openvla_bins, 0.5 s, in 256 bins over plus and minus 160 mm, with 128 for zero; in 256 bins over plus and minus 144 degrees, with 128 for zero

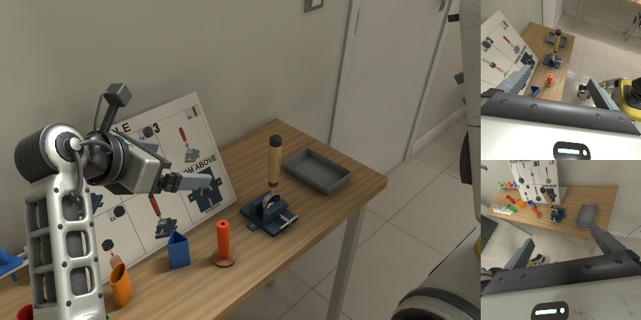R 438 -140 829, -78 38 50, 30 -48 82, 110. L -100 7 659, 54 6 84, 75 41 -52, 110. Base. Camera 769, 0 -79 -61

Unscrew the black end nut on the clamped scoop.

129 128 128 128 128 128 255 128 128 128 128 128 128 255 185 124 121
